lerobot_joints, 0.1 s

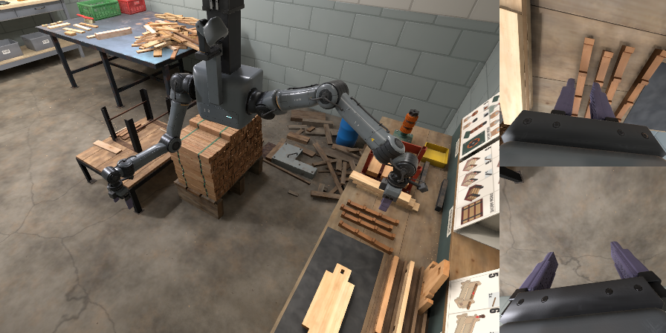R joints 20 4 12 76 0 -96 -13, 537 -356 603, 0 0 -100, 0 100 0, 94. L joints -20 126 -55 61 -18 62 -2, 229 848 929, 0 0 -100, 100 -10 0, 29. Torso joints 270. Base. Camera 1106 679 1746, -67 -33 -66, -45 89 2
{"right_j1.pos": 19.7, "right_j2.pos": 4.3, "right_j3.pos": 11.9, "right_j4.pos": 75.8, "right_j5.pos": 0.0, "right_j6.pos": -96.0, "right_j7.pos": -12.6, "right_grip.pos": 100, "left_j1.pos": -20.4, "left_j2.pos": 126.3, "left_j3.pos": -55.2, "left_j4.pos": 61.4, "left_j5.pos": -18.0, "left_j6.pos": 61.7, "left_j7.pos": -1.5, "left_grip.pos": 31, "t1.pos": 270.3, "forward.pos": 0.0, "left.pos": 0.0, "turn_left.pos": 0.0}

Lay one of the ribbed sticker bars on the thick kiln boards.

{"right_j1.pos": 19.7, "right_j2.pos": 4.3, "right_j3.pos": 11.8, "right_j4.pos": 75.8, "right_j5.pos": 0.0, "right_j6.pos": -96.0, "right_j7.pos": -12.5, "right_grip.pos": 100, "left_j1.pos": -17.6, "left_j2.pos": 126.9, "left_j3.pos": -55.5, "left_j4.pos": 68.9, "left_j5.pos": -18.9, "left_j6.pos": 55.5, "left_j7.pos": -1.0, "left_grip.pos": 31, "t1.pos": 270.2, "forward.pos": -0.1, "left.pos": 0.0, "turn_left.pos": 0.0}
